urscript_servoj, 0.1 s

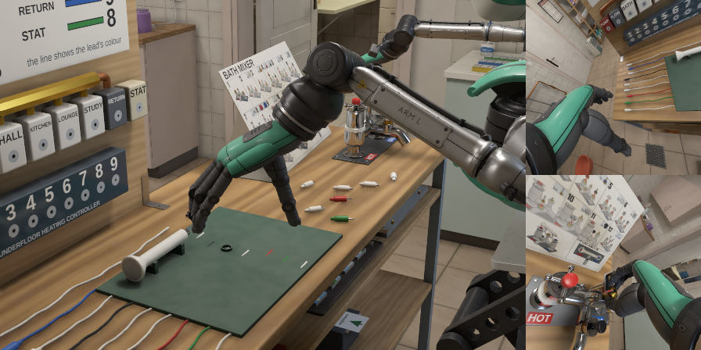R joints 110 80 -107 83 65 -52 28, 554 -575 160, 4 -20 -98, 95 -30 10, 18, tips 15 31 124, 24 62 125, 6 65 125, -9 40 59, -21 40 54. L joints 101 121 -69 130 82 -81 36, 312 493 274, 1 0 -100, -88 -47 -1, 96, tips 15 12 123, 21 -106 124, 4 -106 125, -13 -107 122, -28 -104 102. Torso joints 274. Base. Camera -101 1195 648, 45 -81 -36, -88 -48 0
servoj([1.9181, 1.3997, -1.8644, 1.4531, 1.1364, -0.9142, 0.4810]) # right
rq_move(208) # right
set_thumb([0.015, 0.031, 0.124]) # right
set_index([0.024, 0.062, 0.125]) # right
set_middle([0.006, 0.065, 0.125]) # right
set_ring([-0.009, 0.040, 0.059]) # right
set_little([-0.021, 0.040, 0.054]) # right
servoj([1.7593, 2.1201, -1.2074, 2.2654, 1.4332, -1.4137, 0.6368]) # left
rq_move(0) # left
set_thumb([0.015, 0.012, 0.123]) # left
set_index([0.021, -0.106, 0.124]) # left
set_middle([0.004, -0.106, 0.125]) # left
set_ring([-0.013, -0.107, 0.122]) # left
set_little([-0.028, -0.104, 0.102]) # left
set_torso([0.274])
set_base([0.000, 0.000, 0.0000])

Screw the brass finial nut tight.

servoj([1.9048, 1.3441, -1.8581, 1.4562, 0.9885, -1.0539, 0.7788]) # right
rq_move(248) # right
set_thumb([0.017, 0.046, 0.119]) # right
set_index([0.022, 0.056, 0.123]) # right
set_middle([0.005, 0.057, 0.122]) # right
set_ring([-0.010, 0.041, 0.058]) # right
set_little([-0.021, 0.041, 0.052]) # right
servoj([1.7600, 2.1214, -1.2067, 2.2671, 1.4340, -1.4143, 0.6370]) # left
set_base([0.000, 0.000, -0.0003])
